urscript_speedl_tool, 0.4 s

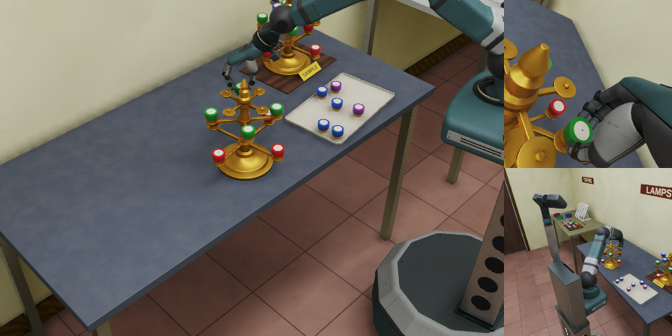R -32 1029 1534, 0 100 0, -99 0 15, 29, tips 15 24 124, 25 70 126, 6 68 125. Base. Camera 1240, 0 66 75, 100 0 0

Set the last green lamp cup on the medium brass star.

speedl(in_tool([-0.001, 0.004, 0.041, 0.00, 0.00, 0.00]), a=5)
rq_move(216)
set_thumb([0.000, 0.000, 0.000])
set_index([0.000, 0.000, 0.000])
set_middle([0.000, 0.000, 0.000])
set_base([0.000, 0.000, 0.000])
